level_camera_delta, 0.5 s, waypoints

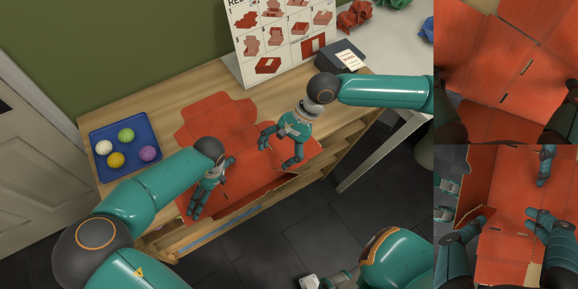R 134 670 329, -36 90 -26, -68 -6 73, 66, tips 0 -42 146, 12 41 146, -12 41 146. L -45 734 254, -1 100 0, 58 1 81, 126, tips 0 102 125, 12 -103 128, -12 -103 128. Base. Camera 1531, -4 88 48, 100 5 0

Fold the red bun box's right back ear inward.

R533480554496517505504t500497499i500504500m500504500 L501508498504500501500t500498502i500503502m500504503 B500500500
